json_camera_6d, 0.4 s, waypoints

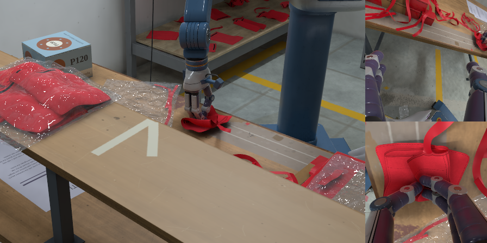R 49 -13 1671, 7 89 45, -62 40 -68, 0, tips 0 -14 144, 12 -2 145, -12 -1 145. L 581 -98 1581, -67 73 -15, -72 -59 35, 126, tips 0 75 145, 12 -74 147, -12 -74 147. Camera 1598, 2 -87 -49
{"right": {"position": [0.049, -0.013, 1.671], "rotation": [0.782, 0.230, -0.579, -0.619, 0.397, -0.677], "gripper": 0.000, "thumb": [0.000, -0.014, 0.144], "index": [0.012, -0.002, 0.145], "middle": [-0.012, -0.001, 0.145]}, "left": {"position": [0.581, -0.098, 1.581], "rotation": [-0.171, -0.341, -0.924, -0.724, -0.592, 0.353], "gripper": 0.126, "thumb": [0.000, 0.075, 0.145], "index": [0.012, -0.074, 0.147], "middle": [-0.012, -0.074, 0.147]}}

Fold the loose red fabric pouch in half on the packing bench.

{"right": {"position": [0.051, -0.007, 1.675], "rotation": [0.776, 0.323, -0.541, -0.630, 0.373, -0.681], "gripper": 0.000, "thumb": [0.000, -0.008, 0.141], "index": [0.012, -0.008, 0.142], "middle": [-0.012, -0.005, 0.143]}, "left": {"position": [0.581, -0.098, 1.581], "rotation": [-0.170, -0.343, -0.924, -0.723, -0.593, 0.353], "gripper": 0.126, "thumb": [0.000, 0.075, 0.145], "index": [0.012, -0.074, 0.147], "middle": [-0.012, -0.074, 0.147]}}
